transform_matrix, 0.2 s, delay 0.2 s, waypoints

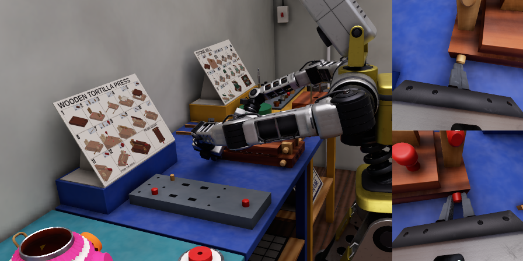R 509 -382 25, 28 66 -70, 96 -14 26, 19. L 542 -154 25, 7 -67 -74, -97 12 -21, 0. Base. Camera 41 1215 643, 36 -87 -33, -93 -35 -9
right matrix: -0.072 0.957 0.282 0.509 0.740 -0.138 0.659 -0.382 0.669 0.256 -0.698 0.025; gripper: 0.019
left matrix: -0.229 -0.971 0.074 0.542 -0.732 0.121 -0.671 -0.154 0.642 -0.207 -0.738 0.025; gripper: 0.000
base: 0.000 0.000 0.000

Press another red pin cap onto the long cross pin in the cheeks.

right matrix: -0.083 0.958 0.274 0.509 0.726 -0.130 0.675 -0.373 0.683 0.255 -0.685 0.026; gripper: 0.000
left matrix: -0.230 -0.971 0.067 0.537 -0.720 0.124 -0.683 -0.163 0.655 -0.205 -0.727 0.027; gripper: 0.001
